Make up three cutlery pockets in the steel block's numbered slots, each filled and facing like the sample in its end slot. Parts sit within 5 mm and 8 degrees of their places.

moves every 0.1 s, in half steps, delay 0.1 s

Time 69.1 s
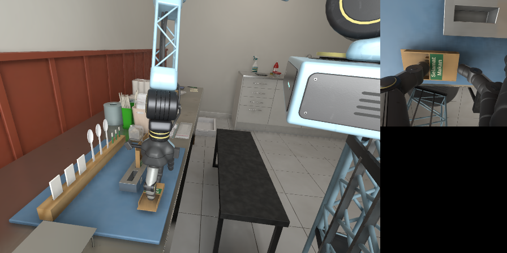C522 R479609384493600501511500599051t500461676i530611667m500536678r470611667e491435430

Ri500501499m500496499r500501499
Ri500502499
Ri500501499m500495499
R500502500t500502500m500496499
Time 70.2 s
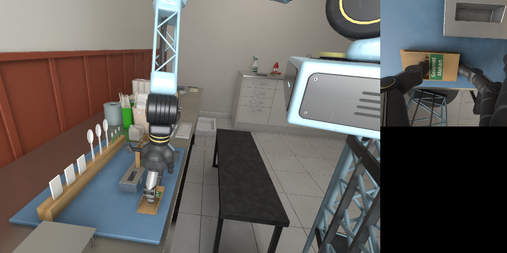C522 R479610384493600501511500599054t500460675i530610667m500538678r470611667e491436431

hold
Rt500495500
R500498500
R500480500
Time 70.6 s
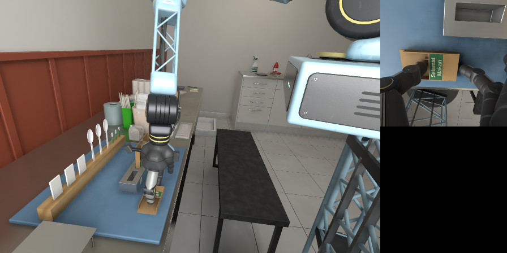C522 R479610384493600501511500599062t500456675i530611667m500541678r470611667e491436431

R500464500t500499501i500503498r500504498
R501470498t500501501i500508495r500506496
R501488498i500509494r500508495
Rt500502500i500509493r500509494
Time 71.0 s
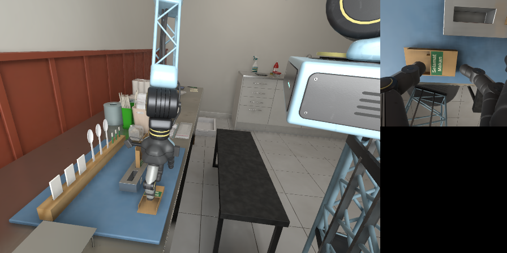C522 R479605383493600501511500599064t500454676i530616664m500541678r470615664e492430429

Ri500506495r500508494
R500498500
R500490500i500503498r500502498e502492501
R500474500e501476503
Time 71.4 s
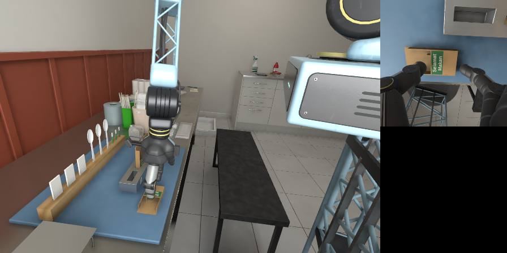C522 R479604383493600501511500599062t500456676i530624657m500541678r470624658e492429429

R500458500e500458500
R500448500r500503498e501446496
R500450500i500501499e501448496
R500450500r500502498e501450498
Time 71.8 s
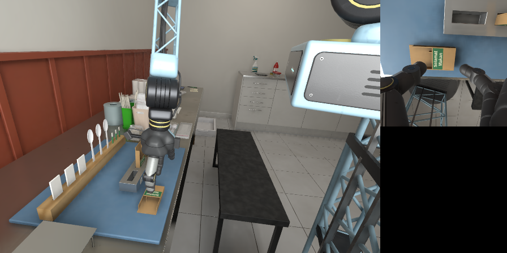C522 R479596384493600501511500599062t500456676i530623658m500541678r470623658e493419428

R502456501e499456502
R500466500i500502498e498470506
R500484500e497486505
Re499498504
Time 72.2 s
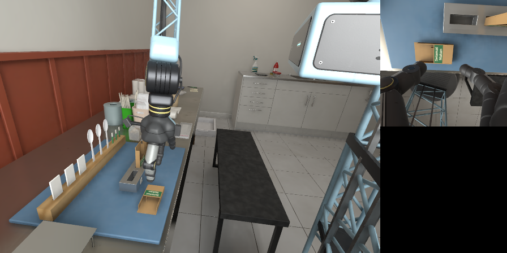C522 R479587383493600501511500599062t500456676i530623658m500541678r470625657e492413429

hold
hold
hold
R501496491504484501500t500501500i500502498m500499500
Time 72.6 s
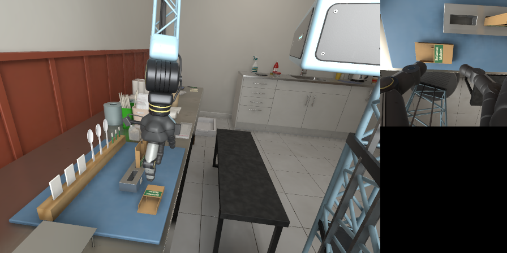C522 R479588384493600501511500599062t500456676i530623659m500541678r470625657e492413429

R505494482508468498500t500505500m500495500
R508502471513452499500t500508500m500492500
R507512468515444496500t500511500m500489500
R509520472518440495500t500512500m500488500
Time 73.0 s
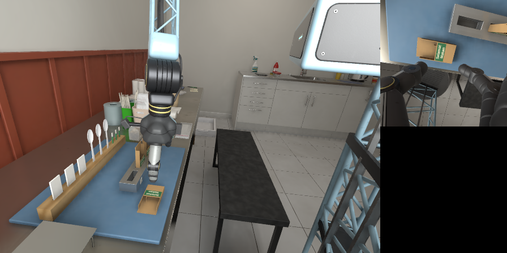C522 R480588380492600506486493599052t500460676i530622659m500536678r470625657e484412418

R505522475518440495500t500512500m500488500
R507522476517440492500t500512500m500488500e446516409
R505520479517440492500t500512500m500495500e449516402
R506522480517440490500t500505500m500495500e449516390
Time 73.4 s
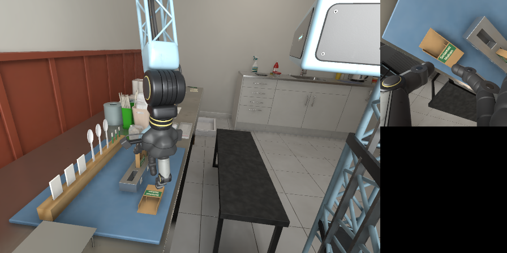C522 R481592375492599514445484582025t500474676i530622659m500522678r470625657e473415399

R507524478518440488500t500505500m500496500e452520382
R506524477518440488500t500506498i500501499m500489497r500498502
R505524479518442488500t500501500i500503497m500499500r500499500
R505528482517442485500t500504499i500502498m500494498r500499501
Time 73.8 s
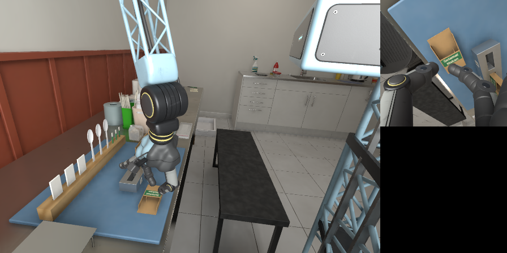C522 R482597371491597523415481549011t500481675i530621660m500515677r470624657e465420375

R505532482519444484500t500500501i500504496m500503501r500501499
R503528485515454486500i500505496
R504522491511468491500
R501512498506484495500i500503497
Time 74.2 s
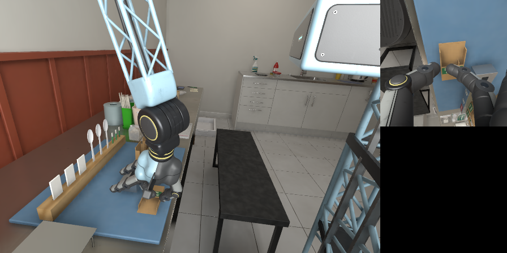C522 R483603368491595530402487513011t500481676i530623658m500516678r470625657e461426353

R500506500
hold
hold
R502510501
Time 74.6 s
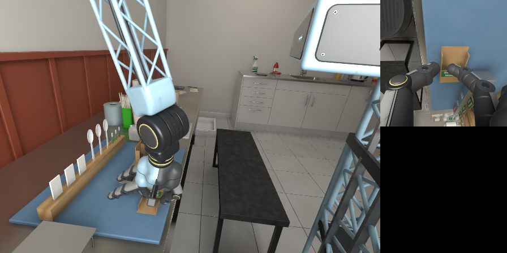C522 R483604367492594532401488508012t500481676i530625657m500517678r470625657e461427350

R503520502
R503526502
R500522500
R500518500
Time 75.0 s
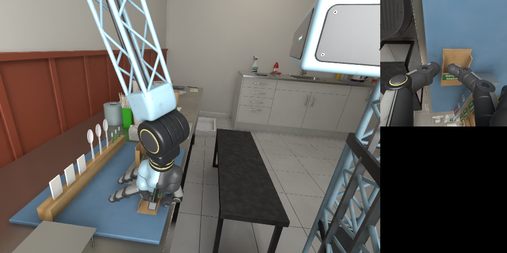C522 R484608368492594532401489508012t500481676i530625657m500517678r470625657e460432351

R500512500
Rt500499500
hold
Rt500497501
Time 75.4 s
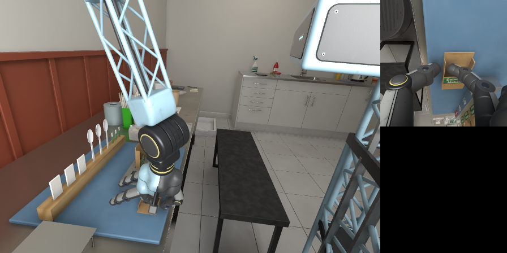C522 R484610368492595532401489508011t500482675i530625657m500517678r470625657e460433351

R497506501
Rt500499501m500499500
R497504501t500503501m500496500
hold
Rt500503501m500496500
Rt500504500m500496500
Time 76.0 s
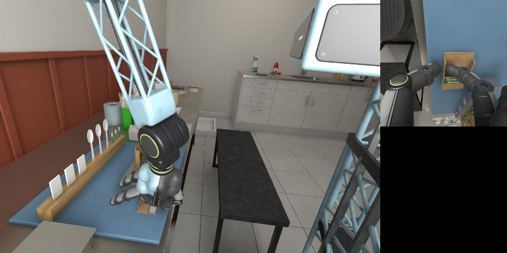C522 R484610368492595532401489508007t500483676i530625657m500514678r470625657e460433351

Rt500505500m500496500
Rm500496500
Rt500505500m500496500
Rt500506499
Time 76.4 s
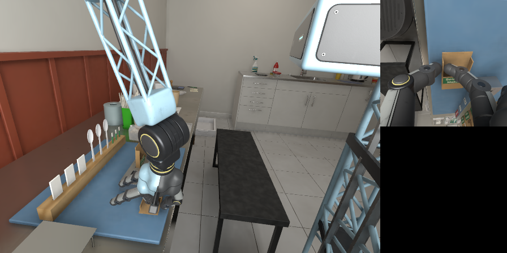C522 R484610368493595531401489508001t500485676i530625657m500509678r470625657e460432350

hold
Rt500504498i500499501m500496498r500499501
Rt500504498i500493506m500494497r500493506
R494502501499500504500
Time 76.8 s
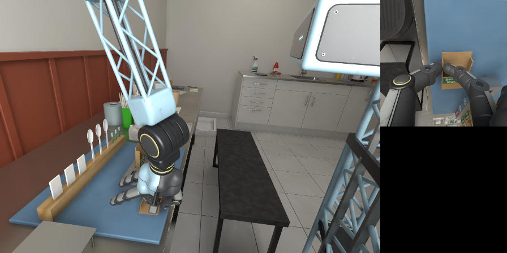C522 R484610368493595531401489508000t500486676i530623658m500508678r470623658e460433351

R494482501500504510500t500505498i500492506r500492506
R498460503500512514500i500492506r500492506
R499446504498524528500t500504499i500492506m500496499r500492506
R498446506496532538500i500493505r500493505
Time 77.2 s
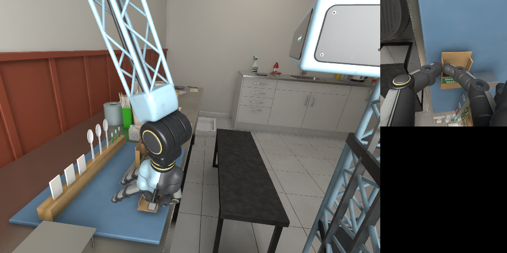C522 R483604368487594532403482514000t500486676i530614665m500508677r470614665e461428358

R495450511493538546500m500495498
R492456512490540549500i500497502m500494498e509520601
R491462513488538550500i500497501m500494497r500498501
R487468515485536550500i500497502r500497501
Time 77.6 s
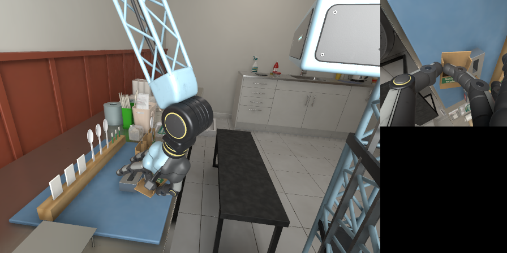C522 R482594370467588533420455540000t500487676i530609669m500508678r470609669e462430377

R486472517480536550500t500504498r500497501
R483474518479534549500
R481476521476532549500
R480478522475530551500
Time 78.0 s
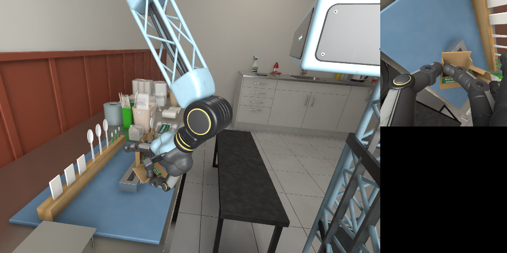C522 R478588373447578532451441564000t500487676i530606671m500508678r470605670e465439395

R481482524472528551500
R480484522469526549500
R477486526466524549500
R474488528464524548500
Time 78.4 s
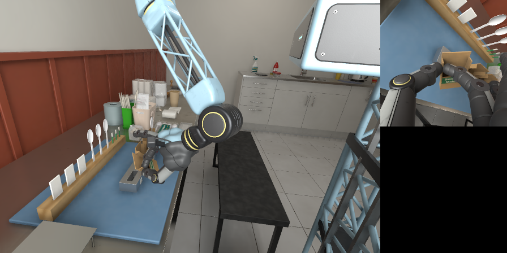C522 R473583378429564530486446583000t500487676i530606671m500508678r470605670e472451412

R472492530463520547500
R470494530462518549500
R469500535460514548500
R467506533459512545500
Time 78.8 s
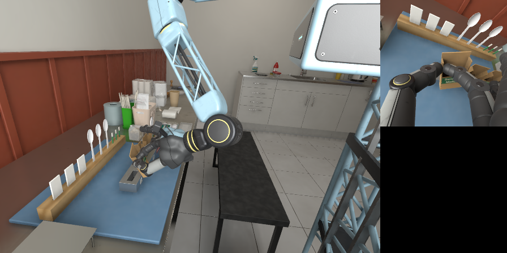C522 R466581383415546527514471595000t500487676i530606671m500508678r470605670e481463428

R474512528466508535500
R482518519475504526500
R490514510487502515500
hold
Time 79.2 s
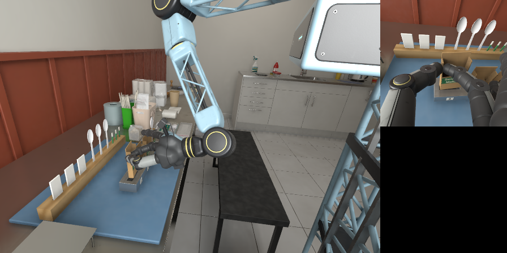C522 R461583388408532523523496597000t500487676i530606671m500508678r470605670e488472435

Rt500503499i500501499m500495498r500501500
R500500500i500502498r500503499
Ri500503498
R500504500500506500500i500503498r500503499
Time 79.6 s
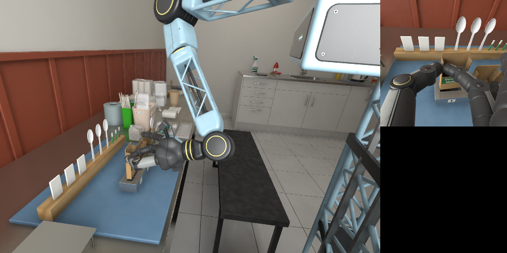C522 R461584389408531523523497597000t500487676i530607670m500508678r470608670e488472435

R500506500500512500500
R500512500500510500500
R500514500500506500500r500503498
R502520501i500501500r500504497
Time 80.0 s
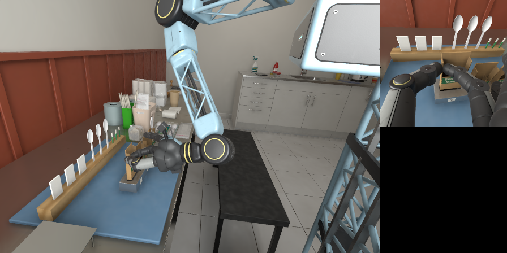C522 R461585389409531528529497596000t500487676i530609668m500508678r470610669e489476436

R502526501
R503532499
R503532499
R500520500i500501499
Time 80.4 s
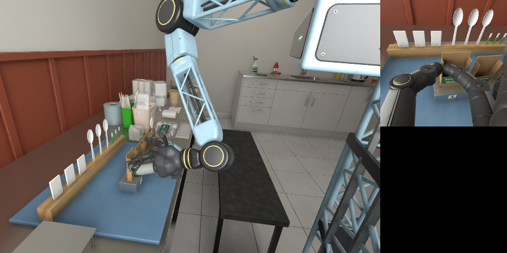C522 R461591389409531529529497596000t500487676i530611668m500508678r470614666e490482435

R501508498
R500500500
Ri500499500r500499500
Rt500502499i500499500m500496499
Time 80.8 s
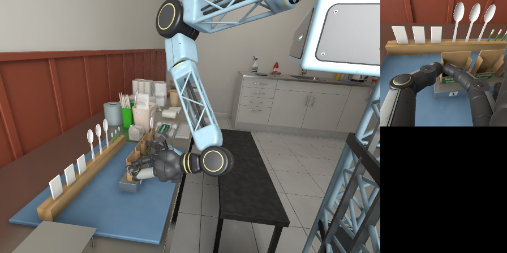C522 R461593389409531529529497596000t500487676i530611667m500508678r470614666e490482435

R500498500t500501500m500499500r500501500
Rt500499500i500501500m500501500
R500498500
Rt500499500
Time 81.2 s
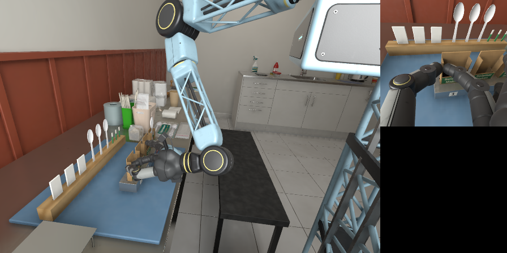C522 R461592389409531529529497596000t500486676i530611667m500509678r470615665e490482435

Rt500499500m500501500
Rt500496500m500503500
Rt500493500i500504497m500508500r500503498
R503496499t500493500i500509493m500509500r500506495
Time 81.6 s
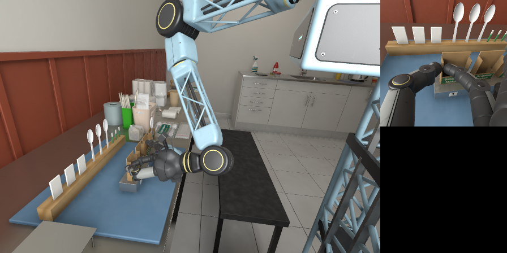C522 R461592389409531529529497596004t500483676i530611668m500511678r470615665e490482435

R518486498t500496500i500510492r500507494
R531472497498502499500i500509493m500504500e503488507
R529454496490508493500i500506495e509464518
R511442498482514488500r500505496
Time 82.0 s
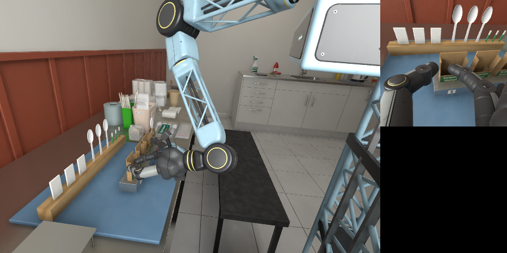C522 R465588389410532529530498595017t500478676i530623659m500519678r470619662e491479437

R484438501475522483500i500501499
R462442506470528480500i500503498r500505496
R441452508467534477500
R431464509465538476500i500502498
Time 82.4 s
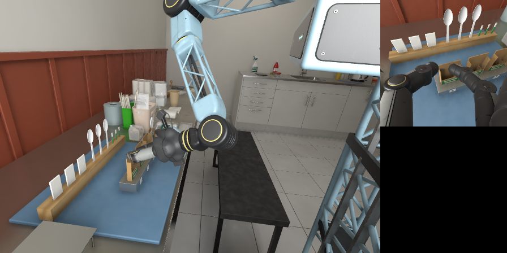C522 R461577389421549537547510588018t500478676i530623658m500519678r470624658e498461446

R427476508466540475500r500502498
R426482510468542476500
R428490509471544475500
R427496511473546476500
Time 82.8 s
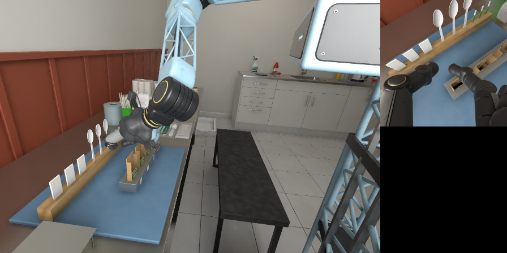C522 R447573391444570543573517566018t500478676i530625656m500519678r470623659e502451450

R428500509475548476500
R428504509477550477500
R426510510481550478500e469530474
R424516511484550477500e461544466
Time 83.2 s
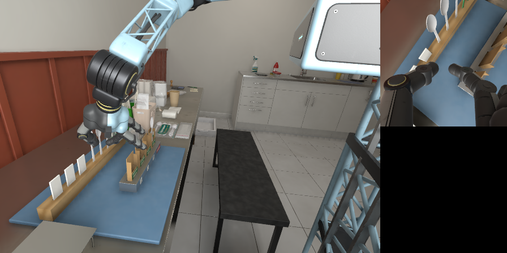C522 R430574393477586545595510529018t500478676i530625657m500519678r470623659e498453446

R426526510489550478500e455554457
R427532511491548477500
R443544509494540481500
R459554506497532486500
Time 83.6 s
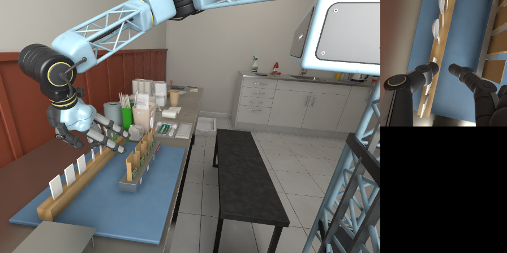C522 R417579394504590542600497498018t500478676i530625657m500519678r470623659e488465436

R481556504500518493500
R492546502
R499528502
R502512501
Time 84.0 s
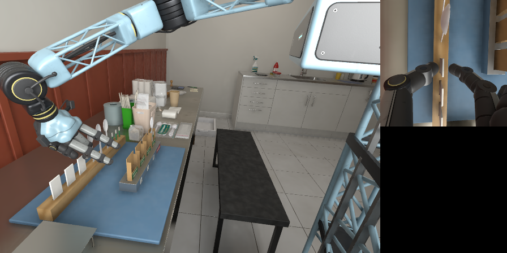C522 R414589395514590541599491487018t500478676i530625657m500519678r470623659e484472430

R502502501499500502500
hold
Rt500502500m500499500r500502498
Rt500505500m500496500
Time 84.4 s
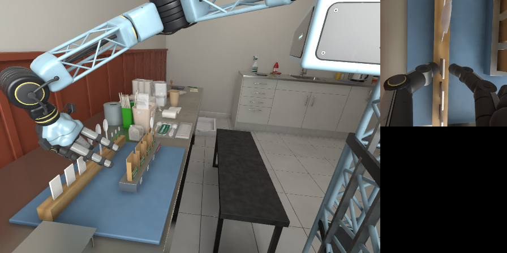C522 R414590395513590541599492487018t500478676i530625657m500519678r470623659e485473431

R500500500t500506500m500495500
R500502500t500506500m500495500
Rt500506500m500495500
R500500500t500506500m500495500
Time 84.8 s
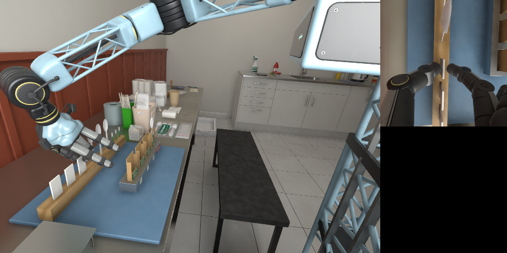C522 R414591395513591541599492487007t500484676i530625657m500515678r470622659e485473431

Rt500506500m500495500
Rt500502500m500498500
Rt500503498i500497502m500495498r500501499
Ri500494505r500498501
